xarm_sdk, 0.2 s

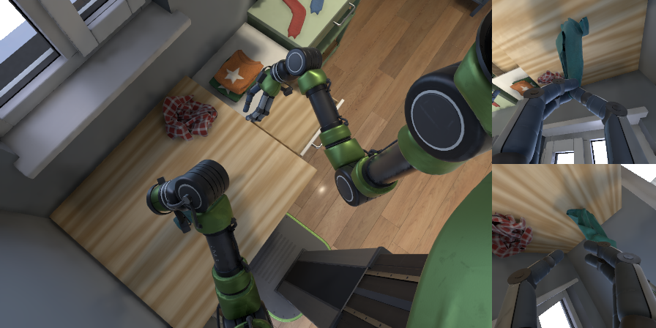R 440 -254 1051, 7 74 -67, -77 47 43, 30, tips 0 -24 146, 12 23 146, -12 24 146. L 427 89 1179, 29 -11 -95, 47 88 4, 0, tips 0 3 140, 12 -2 143, -12 -9 145. Base. Camera 210 106 1918, 15 -24 -96, -79 -61 3
right.set_servo_cartesian([440.4, -254.0, 1051.2, 147.4, 37.2, -142.3])
right.set_gripper_position(205)
right.move_thumb(0.0, -24.3, 145.6)
right.move_index(11.5, 22.9, 146.4)
right.move_middle(-11.5, 23.6, 146.5)
left.set_servo_cartesian([427.3, 89.1, 1179.3, 177.6, 18.0, 151.5])
left.set_gripper_position(0)
left.move_thumb(0.0, 2.5, 140.3)
left.move_index(11.5, -2.0, 142.7)
left.move_middle(-11.5, -8.9, 144.8)
base.move(0.0, 0.0, 0.0)

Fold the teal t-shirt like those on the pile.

right.set_servo_cartesian([440.5, -253.9, 1051.3, 147.3, 37.1, -142.3])
right.set_gripper_position(206)
right.move_thumb(0.0, -24.9, 145.1)
right.move_index(11.5, 23.5, 146.2)
right.move_middle(-11.5, 23.2, 146.4)
left.set_servo_cartesian([427.4, 89.2, 1179.6, 177.6, 18.0, 151.5])
left.move_thumb(0.0, -10.9, 132.8)
left.move_index(11.5, 8.0, 137.5)
left.move_middle(-11.5, 7.1, 137.3)
base.move(-0.1, 0.0, 0.0)
